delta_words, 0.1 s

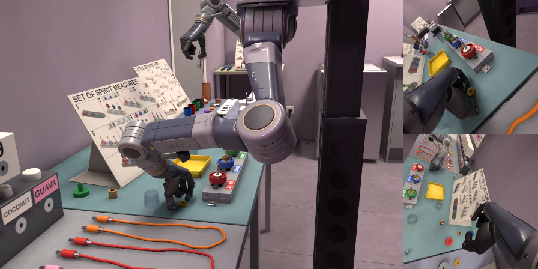R -29 134 1446, 0 100 0, -71 0 -70, 17, tips 17 24 106, 17 70 107, 6 44 74, -10 40 66, -21 39 60. L -66 446 874, 9 99 -5, -49 0 -87, 18, tips 17 -24 107, 17 -70 108, 7 -44 74, -10 -40 66, -21 -39 60. Base. Camera 447, -1 28 96, 100 4 0

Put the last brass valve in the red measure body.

R right 0 open 1t500500500i501500500m500500500r500499499l500500500 L down 4 tipaway 0 close 1t500500500i500500500m500500500r500500500l500500500 B500500500
